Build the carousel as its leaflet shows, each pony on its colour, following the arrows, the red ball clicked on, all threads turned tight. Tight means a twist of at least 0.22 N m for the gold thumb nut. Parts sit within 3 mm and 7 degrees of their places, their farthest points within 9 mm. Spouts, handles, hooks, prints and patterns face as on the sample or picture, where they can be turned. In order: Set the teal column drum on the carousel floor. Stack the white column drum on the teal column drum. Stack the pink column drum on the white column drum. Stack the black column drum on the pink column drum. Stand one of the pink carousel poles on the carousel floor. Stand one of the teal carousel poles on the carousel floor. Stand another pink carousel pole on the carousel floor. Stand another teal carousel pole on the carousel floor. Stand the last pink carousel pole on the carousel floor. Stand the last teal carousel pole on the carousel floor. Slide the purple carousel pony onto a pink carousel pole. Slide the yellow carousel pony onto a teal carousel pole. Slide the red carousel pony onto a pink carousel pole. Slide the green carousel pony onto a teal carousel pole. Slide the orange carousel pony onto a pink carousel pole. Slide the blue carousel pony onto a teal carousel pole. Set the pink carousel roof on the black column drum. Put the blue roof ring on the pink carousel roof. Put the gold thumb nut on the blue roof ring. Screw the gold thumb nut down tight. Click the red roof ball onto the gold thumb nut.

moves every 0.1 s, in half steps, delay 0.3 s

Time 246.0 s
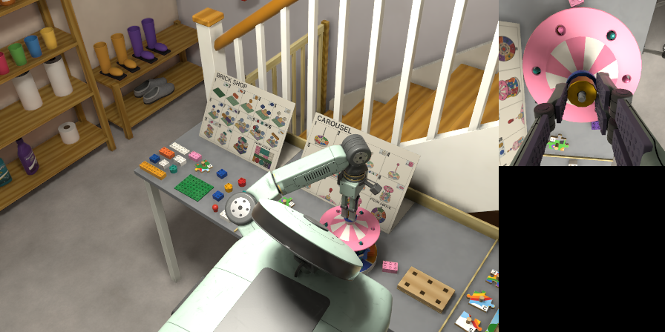C542 R557801533501600499428500430032e475772509

R497502507504616499500e498502500
R497502507504616499500e495496495
R497502507502618500500e498508502
R497502507502616500500e502514508
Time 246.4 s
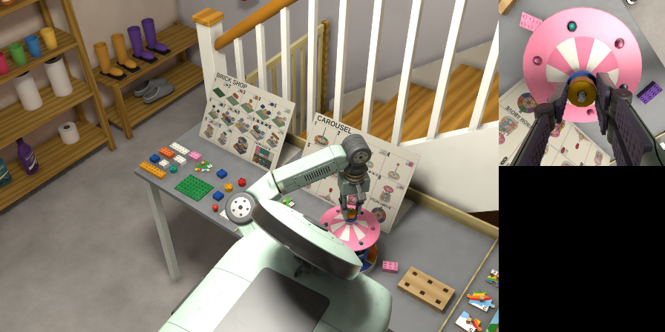C542 R557801533500600499400501504032e476772510

R499502506502608500500e502514508
R499502506502570498500
R499502506502530498500
hold
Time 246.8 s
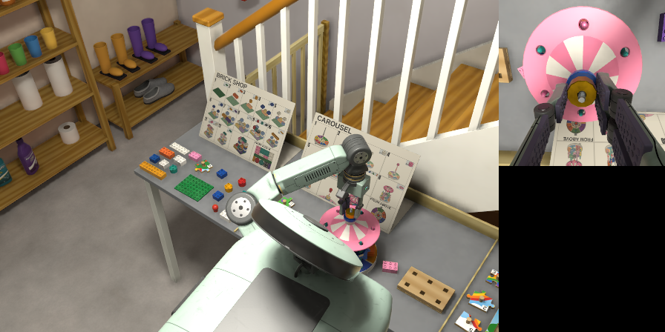C542 R557801533500600499435501576032e476773511

hold
R499502504500500500510
hold
hold
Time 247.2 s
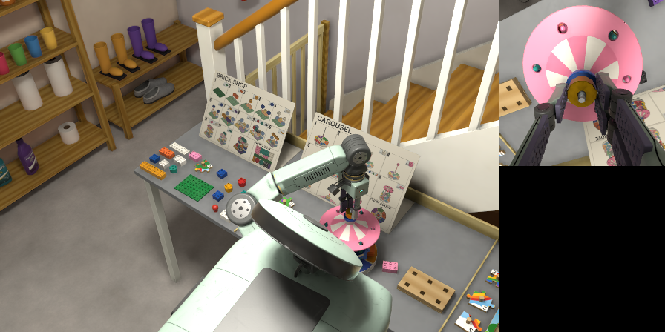C542 R557801533500600499453501588032e476775511

R500500502
R500498500502492500500
R500500500500454500500
R500500500500412500500e490456471
